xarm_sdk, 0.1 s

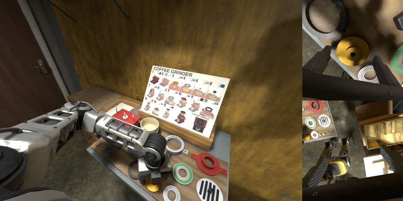R 301 -279 542, 0 0 -100, 0 -100 0, 110. L 302 142 45, 0 1 -100, 61 -79 -1, 86. Base. Camera 117 45 551, 72 43 -54, 51 -86 0
right.set_servo_cartesian([300.5, -278.5, 541.7, 180.0, 0.0, 0.0])
right.set_gripper_position(850)
left.set_servo_cartesian([302.0, 141.7, 45.3, -179.7, -0.3, 37.9])
left.set_gripper_position(667)
base.move(0.0, 0.0, 0.0)

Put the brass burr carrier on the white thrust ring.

right.set_servo_cartesian([300.4, -278.7, 541.6, 180.0, 0.0, 0.0])
left.set_servo_cartesian([301.9, 141.0, 31.2, -179.8, -0.3, 37.8])
